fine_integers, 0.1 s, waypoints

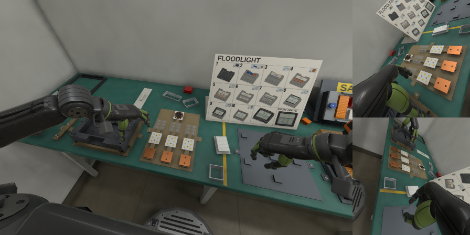R 330 -207 101, 0 0 -100, 51 86 0, 13, tips 15 27 124, 15 66 125, 6 43 74, -10 40 66, -22 39 60. L 364 231 95, 0 -1 -100, -81 58 0, 90, tips 15 6 125, 24 -99 126, 7 -100 125, -10 -40 66, -21 -39 60. Base. Head 12 48. Camera 97 17 507, 65 14 -74, 21 -98 0
33005,-20651,10109,8209,30285,24,1271,1542,2714,12392,1507,6642,12549,611,4329,7376,-976,4024,6629,-2158,3942,5985,36396,23091,9496,14371,-27873,93,9015,1470,578,12455,2356,-9905,12586,659,-9970,12506,-980,-3997,6587,-2138,-3940,5964,0,0,0,2105,8388

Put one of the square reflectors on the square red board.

33025,-20690,10096,8215,30292,44,1368,1548,2628,12401,1507,6742,12549,611,4329,7476,-978,4034,6635,-2139,3942,5988,36409,23056,9501,14394,-27823,34,9157,1454,578,12453,2356,-9908,12584,656,-9987,12506,-985,-3996,6574,-2071,-3923,5915,-15,10,1,2110,8386
